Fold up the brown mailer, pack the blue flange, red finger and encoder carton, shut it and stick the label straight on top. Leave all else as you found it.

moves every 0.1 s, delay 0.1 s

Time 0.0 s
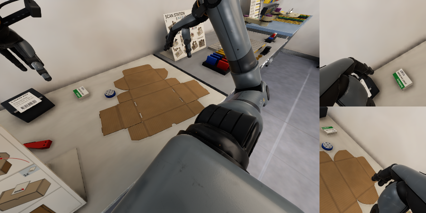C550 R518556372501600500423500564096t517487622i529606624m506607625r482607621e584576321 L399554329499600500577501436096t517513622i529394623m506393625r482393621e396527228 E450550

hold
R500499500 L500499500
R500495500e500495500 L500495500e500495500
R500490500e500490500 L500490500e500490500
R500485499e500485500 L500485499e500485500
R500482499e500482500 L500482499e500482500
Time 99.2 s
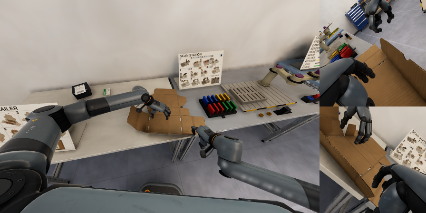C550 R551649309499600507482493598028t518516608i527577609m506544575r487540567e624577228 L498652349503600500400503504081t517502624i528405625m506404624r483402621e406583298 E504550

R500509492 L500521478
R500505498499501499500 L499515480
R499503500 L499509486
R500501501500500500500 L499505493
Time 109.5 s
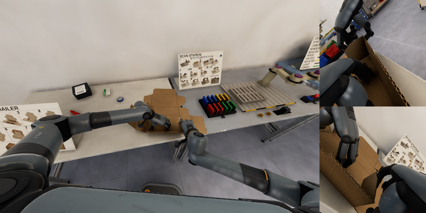C550 R539658330512597523491478597023t517520607i526573608m506544571r487540563e609604245 L499668339502600501400502504087t516508622i528404625m506405624r483402621e406590295 E504550

R501501501i500503501r500500503
R500501502
hold
R501499502 Lt500495501m500498501
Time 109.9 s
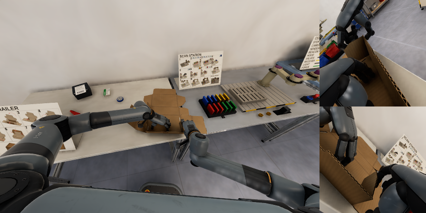C550 R540658330512596524491477597028t517516608i527577609m506544575r487540567e609603244 L499668339502600501400502504087t516508622i528404625m506405624r483402621e406590295 E504550

R504493503 L498508498t500497501i500497500m500495501r500498500
R508487505500499500500 L498503499t501502501i501494500m500492501r499493500
R512482511499496500500 L498497501t501505499i501492499m500490500
R514483518498490500500 L497492506t501506499i501494499m500491500r499494500
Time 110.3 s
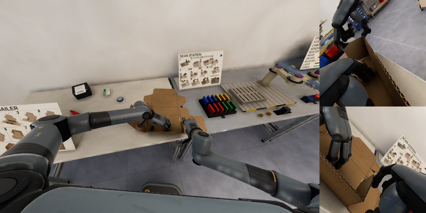C550 R543654330512596524490477597028t517516608i527577609m506544575r487540567e611601243 L499667338503600500400503504093t516509623i529398625m506399625r482398621e405590294 E504550

R512496531497480501500e515468518 L497491514t500504499
R510509543496472501500e511468529 L496496520t500501500m500498500r500498500
R509515548495470502500e504469539 L496499523
R508515547495471502500e498466546 L495500522
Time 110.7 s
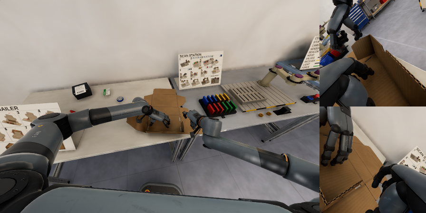C550 R547654345504598521459482590028t517516608i527577609m506544575r487540567e617589251 L497665345504600500400504505096t517513622i529396624m506393625r482393621e406588296 E504550

R507509535497478502500e495471539 L496500516500499501500
R504504521498487501500e495481525 L497500509
R502504511499491501500e495485520 L498499505
R501504510499492501500e494482521 L499499504
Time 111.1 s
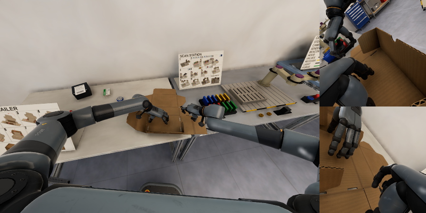C550 R549658358496599517436485575028t517516608i527577609m506544575r487540567e616578266 L495665351503600500400503504096t517513622i529396624m506393625r482393621e409588297 E504550

R501505512498492500500e491478525 L499500506
R501505513498492500500 L499501507
R497507511498491501500 L498501506
R499505510498492501500 L498500505
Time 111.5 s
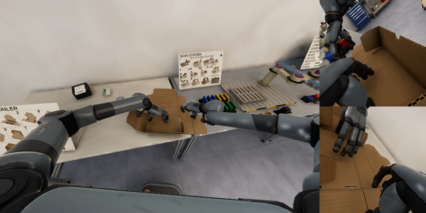C550 R550660363493599514427485567028t517516608i527577609m506544575r487540567e612568277 L495665353503600500400503504096t517513622i529396624m506393625r482393621e410588298 E504550

R505503515499492500500e460458544 L499500505
R510503519500491499500e453469540 L498500507e503500501
R508505519499489499500e455488532 L498501509e505499503
R506506519498488499500e463506523 L498501509
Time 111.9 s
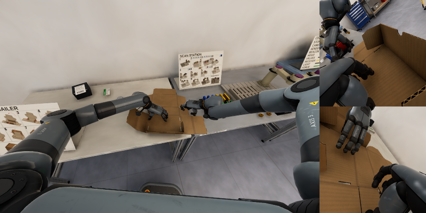C550 R551661370490599512419485557028t517516608i527577609m506544575r487540567e595552295 L494665356503600500400503504096t517513622i529396624m506393625r482393621e412589299 E504550

R503508518497488500500e471521515 L499501509e503501502
R502511518497488500500e477535509 L499502508e507501503
R501515517498488500500e481549503 L498504508500500501500
R500517512498492500500e484549497 L498508506
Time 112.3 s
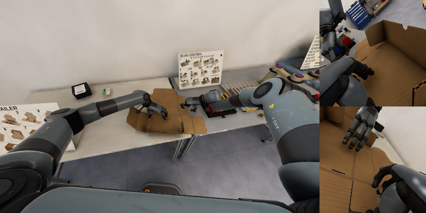C550 R553665378489599506410487541028t517516608i527577609m506544575r487540567e582560303 L493665360503600500400503504096t517513622i529396624m506393625r482393621e414589300 E504550

R499517505499497500500e490537495 L500510502
R499512502e495524496 L500508501
R499509501501500499500e497516496 L499507500
R499507501 L499507500
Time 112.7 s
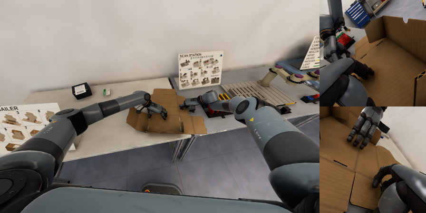C550 R552671381489599504408488536028t517516607i527577609m506544575r487540567e577576302 L493668362503600500400503504096t517514622i529396624m506393624r482393621e417590302 E504550

L499507500
Lt500499500
R500507500
Rt499499501 Lt500498501
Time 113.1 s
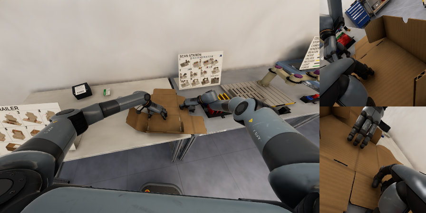C550 R552671381490599504407489536028t518516607i527577609m506544575r487540567e576577302 L493668362503600501400503504096t517514621i529396624m506393624r482393621e417590302 E504550

R499507500 L499508500
R498507499 L499509500m500500501
R496507499t499499501 L499510500
R493508500e501506497
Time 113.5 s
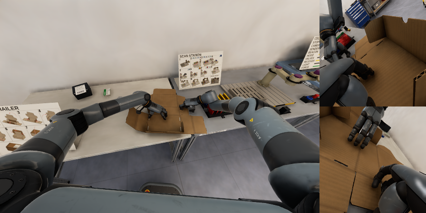C550 R552671381490599505407489536029t516516608i527577609m506544575r487540567e576577302 L493668363503600501400503504096t517514621i529396624m506393624r482393621e417590302 E504550

R491508500e502508497
R494508500 Lt500497501
R495507500t501500501 Lt500496501
R495506500t502500501
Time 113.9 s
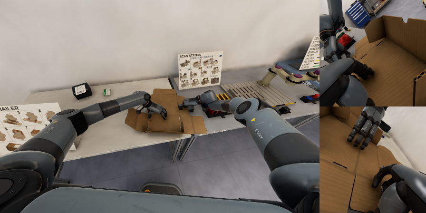C550 R550671381491599505407490536029t516515608i527577609m506544575r487540567e577577302 L493668363503600501400503504096t517514621i529396624m506393624r482393621e417590302 E504550

R495503500e504502499
R495500500e506500498
R494496500t503502500e507496500 Lt500495502m500499501
R494493501t504502499 Lt500494502
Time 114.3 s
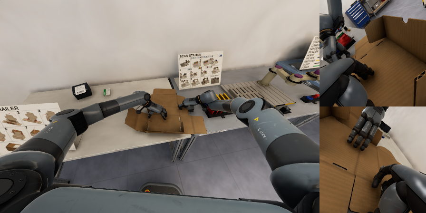C550 R549670380490599504407489536031t515513609i527577609m506544575r487540567e579576301 L493668362503600501400503504096t517515621i529396624m506394625r482393621e416590302 E504550

R492488502t504503498
R490485502t504504498e509487500 Lt500494502
R486483502e509486499 Lm500498500
R483482501t505505497 Lt500494502
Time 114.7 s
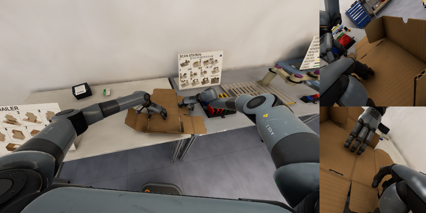C550 R548665381490599505407489536031t516513609i527577609m506544575r487540567e582572301 L493668362503600501400503504096t517514622i529396624m506394625r482393621e416590302 E504550

R481484501
R481489501t505505497
R485496500 Lt500494502
R490503500 Lt500494502
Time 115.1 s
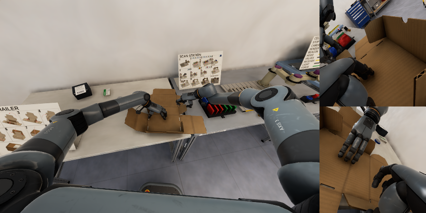C550 R543657382490599505407489536027t518517607i527577609m506544575r487540567e584565302 L493668363503600501400503504096t517513622i529396624m506393624r482393621e416590302 E504550

Rt503500500 Lt500494502m500498501
Rt502499500
Rt502498501
R499510500
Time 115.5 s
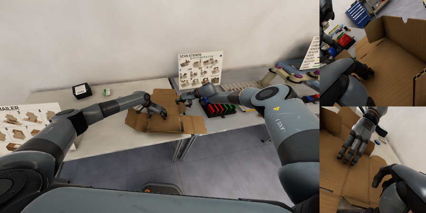C550 R543656382490599505407489536026t518518606i527577609m506544575r487540567e584564303 L493668363503600501400503504096t517513622i529396624m506393625r482393621e416590302 E504550

R505512500500500502500t502498501
R513517499501500504500t501499500
R520520499501500506500t501499500
R516523500502501507500t501499500
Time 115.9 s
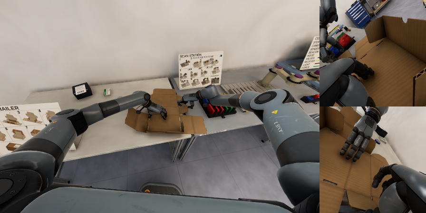C550 R548660381487599505408486536028t518516607i527577609m506544575r487540567e585568301 L493668362503600501400503504096t517513622i529396624m506393625r482393621e417590302 E504550

R506525503503501507500t499499500
R494521502502500505500 L500511500m500499500
R484512502501500503500
R480500503t499500500
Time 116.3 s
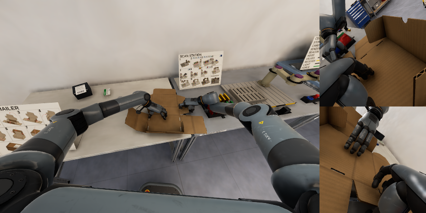C550 R548669381479597508409477535029t518516608i527577609m506544575r487540567e582581298 L493668363503600501400503504096t517513622i529396624m506393625r482393621e417590302 E504550

R480492503
R482485504
R478483502
R474485503
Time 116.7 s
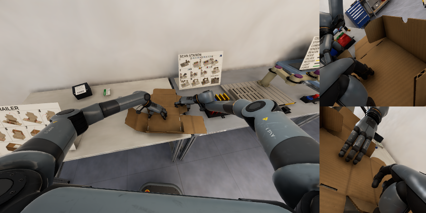C550 R539664381478597509410476535029t517515608i527577609m506544575r487540567e582577300 L493668363503600501400503504096t517513622i529396624m506393624r482393621e417590302 E504550

R472490503
R471497503 Lt499494501
R471505503e486500505 L500510499
R473512503
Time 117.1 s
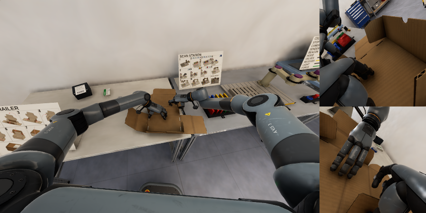C550 R528660382478597509409477535032t516513609i527577609m506545576r487540567e581572302 L493668363503600501400503504096t517514622i529396624m506393624r482393621e417590302 E504550

R478517502t501503499
R486516502 Lt500495502
R492512502
R499504502
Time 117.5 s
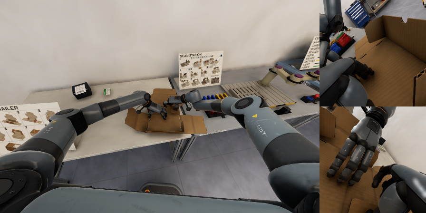C550 R519666382478597508409477535028t517517607i527577609m506544575r487540567e573577303 L493668362503600501400503504096t517512622i529396624m506393624r482393621e417590302 E504550

R505495502
R513487502
R519484501t500499501 Lt500496501
R524485501
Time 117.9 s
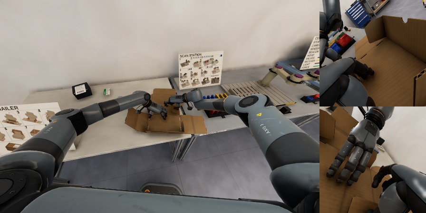C550 R522662382478597509409477535027t517517607i527577609m506544575r487540567e576574303 L494668362503600501400503504096t517512622i529396624m506393624r482393621e417590302 E504550

R527490501
R525495501t500499500 Lt500496501
R520499501
R512502501 Lt500496501
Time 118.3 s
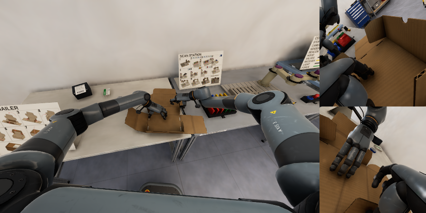C550 R533657382478597509410476535028t517516608i527577609m506544575r487540567e583569301 L493668362503600501400503504096t517513622i529396624m506393624r482393621e417590302 E504550

R506502501
hold
Lt500496501
hold
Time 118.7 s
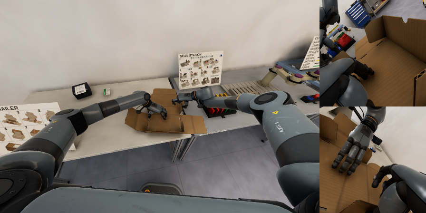C550 R535657381478597509410476535029t517516608i527577609m506544575r487540567e585569301 L493668362503600501400503504096t517513622i529396624m506393624r482393621e417590302 E504550

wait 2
R501502502
Lm500498501
Lt501495501
hold
Lt501494501
hold
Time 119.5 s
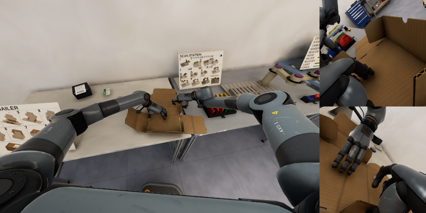C550 R535657381478597509409476535029t517516608i527577609m506544575r487540567e585569301 L493668363503600501400503504096t517512622i529396624m506392625r482393621e417590302 E504550

R502499502 Lt501496500
R504492502
R508485500 L501510499t501496501m500501500
R515482496500499499500 Lt500500501i500499500m500502500
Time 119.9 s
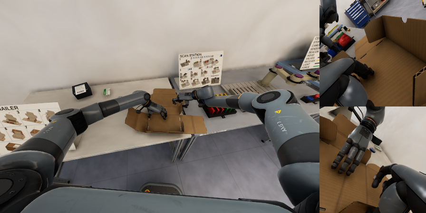C550 R536654381478597509410476535029t517515608i527577609m506544575r487540567e586568301 L493668363503600501400503504096t517512621i529396624m506392625r482393621e417590302 E504550

R523487489499497499500 L501509499t500497501i500502500m500503500
R531500480499496498500 Lt500492502i500504501m500503501
R536513472499495498500
R538518470498494498500e518497487 Lt500494502i500499500m500502501
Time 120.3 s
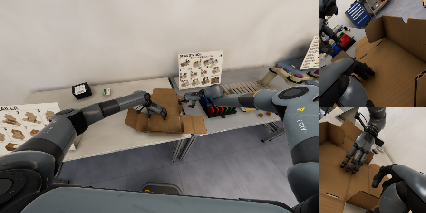C550 R547651374480598508407479532029t517515608i527577609m506544575r487540567e594561297 L493668362503600501400503504096t517513621i529398625m506393624r482393621e417590302 E504550

R539518470498493497500 Lt500496502m500502501
R539517471499493497500 Lt500498501i500498499m500501500
R537519470498494497500 Li500498500
R534519473498495497500
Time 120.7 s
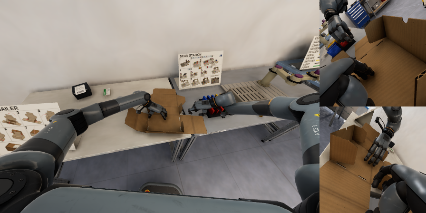C550 R564659360484599505404483523029t517515608i527577609m506544575r487540567e602560290 L493668362503600501400503504096t517513622i529397624m506394624r482393621e417590301 E504550

R528518477499495498500e511509488 Lt500498501i500498500m500500501
R521518483499496498500e507511491 Lt500498501
R513517490499498498500
R504517497
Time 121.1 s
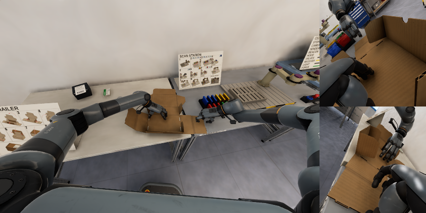C550 R575667350487599503402487517029t517515608i527577609m506544575r487540567e607564285 L493668362503600501400503504096t517513622i529396624m506394624r482393621e417590302 E504550

R499516501499500499500 Lt500499500
R498512501
R499507501500500499500
R499507500
